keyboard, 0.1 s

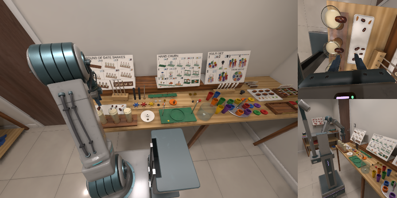R -349 543 490, 1 100 0, -26 0 96, 44. Base. Head -95 47. Camera 736, 0 73 69, 100 0 0

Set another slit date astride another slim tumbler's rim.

> d4 f19 w16 q6
